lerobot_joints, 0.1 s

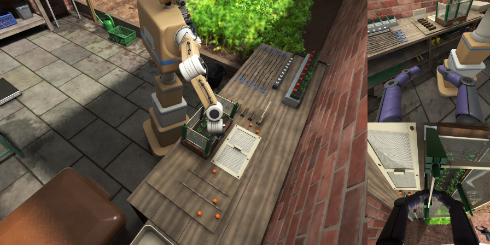R joints 61 122 -118 75 -26 56 -60, 28 -659 209, 41 30 -86, -52 85 5, 0, tips 0 -4 144, 0 9 145. L joints 78 65 -100 71 -55 60 105, 370 338 240, 1 -86 -51, -100 -1 0, 38, tips 0 28 146, 0 -27 146. Torso joints 648. Base. Camera -433 -1109 1073, 29 54 -79, 90 -43 4
{"right_j1.pos": 60.6, "right_j2.pos": 122.1, "right_j3.pos": -118.2, "right_j4.pos": 74.7, "right_j5.pos": -26.4, "right_j6.pos": 56.1, "right_j7.pos": -60.4, "right_grip.pos": 0, "right_thumb_x.pos": 0.0, "right_thumb_y.pos": -4.4, "right_thumb_z.pos": 144.2, "right_index_x.pos": 0.0, "right_index_y.pos": 8.7, "right_index_z.pos": 145.0, "left_j1.pos": 77.6, "left_j2.pos": 64.9, "left_j3.pos": -100.4, "left_j4.pos": 71.0, "left_j5.pos": -54.7, "left_j6.pos": 60.2, "left_j7.pos": 105.1, "left_grip.pos": 30, "left_thumb_x.pos": 0.0, "left_thumb_y.pos": 27.7, "left_thumb_z.pos": 146.2, "left_index_x.pos": 0.0, "left_index_y.pos": -27.2, "left_index_z.pos": 146.2, "t1.pos": 647.7, "forward.pos": 0.0, "left.pos": 0.0, "turn_left.pos": 0.0}

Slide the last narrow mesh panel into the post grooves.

{"right_j1.pos": 61.8, "right_j2.pos": 121.5, "right_j3.pos": -119.6, "right_j4.pos": 74.2, "right_j5.pos": -26.0, "right_j6.pos": 55.5, "right_j7.pos": -60.4, "right_grip.pos": 0, "right_thumb_x.pos": 0.0, "right_thumb_y.pos": 12.6, "right_thumb_z.pos": 133.8, "right_index_x.pos": 0.0, "right_index_y.pos": -19.8, "right_index_z.pos": 125.5, "left_j1.pos": 77.6, "left_j2.pos": 64.9, "left_j3.pos": -100.4, "left_j4.pos": 71.0, "left_j5.pos": -54.6, "left_j6.pos": 60.2, "left_j7.pos": 105.1, "left_grip.pos": 31, "left_thumb_x.pos": 0.0, "left_thumb_y.pos": 27.7, "left_thumb_z.pos": 146.2, "left_index_x.pos": 0.0, "left_index_y.pos": -27.6, "left_index_z.pos": 147.0, "t1.pos": 647.7, "forward.pos": 0.2, "left.pos": 0.1, "turn_left.pos": 0.0}
